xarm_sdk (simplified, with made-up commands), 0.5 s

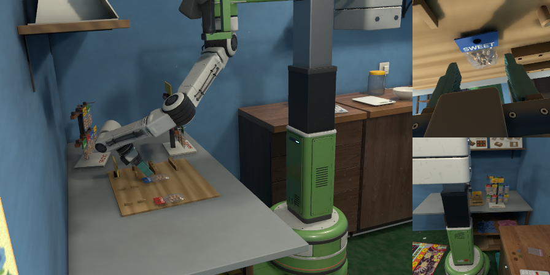R 675 -18 858, -57 -2 -82, 2 -100 1, 64. Base. Camera 899 1550 1459, -29 -91 -29, -95 31 -6
arm.set_servo_cartesian([675.1, -18.3, 858.4, 179.5, 34.5, 1.0])
arm.set_gripper_position(580)
base.move(0.0, 0.0, 0.0)

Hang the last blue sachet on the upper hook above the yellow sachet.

arm.set_servo_cartesian([676.7, -18.1, 831.0, 179.9, 34.9, 1.3])
